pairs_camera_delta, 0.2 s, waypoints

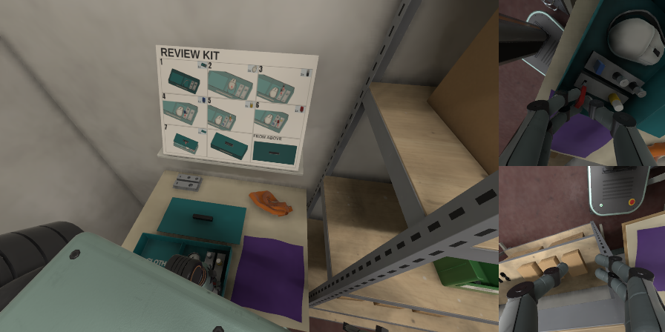R 304 474 537, 11 52 85, -91 -29 30, 39, tips 0 -29 146, 12 27 147, -12 27 147. L -119 391 660, 17 58 80, -31 -74 60, 0, tips 0 7 146, 12 -10 147, -12 -6 146. Base. Head 22 50. Camera 1636, 0 -64 -77

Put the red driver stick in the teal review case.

R: position x=+0 y=+0 z=+0 rotation rx=+0.0 ry=+0.0 rz=+0.0 thumb thumb_x=+0 thumb_y=+0 thumb_z=+0 index index_x=+0 index_y=+1 index_z=+0 middle middle_x=+0 middle_y=+1 middle_z=+0 | L: position x=-1 y=-1 z=+1 thumb thumb_x=+0 thumb_y=-7 thumb_z=-3 index index_x=+0 index_y=+9 index_z=-4 middle middle_x=+0 middle_y=+2 middle_z=-1 | base forward=+0 left=+0 turn_left=+0.0
